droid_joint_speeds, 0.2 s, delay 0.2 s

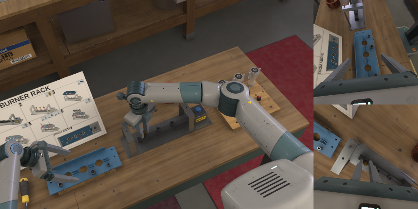R joints 82 4 -85 69 -99 91 38, 677 55 62, 0 -1 -100, 44 -90 1, 23. L joints 62 56 -55 77 105 -87 106, 647 376 81, 0 -56 -83, -100 0 0, 120. Torso joints 659. Base. Camera -32 235 1162, 58 -21 -78, -41 -91 -6

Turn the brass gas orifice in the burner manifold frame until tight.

[0.05, -0.02, -0.09, -0.01, 0.05, -0.05, -2.07, 0.82, 0.00, 0.00, 0.00, 0.00, 0.00, 0.00, 0.00, 0.06, 0.000, 0.000, 0.000, 0.00]
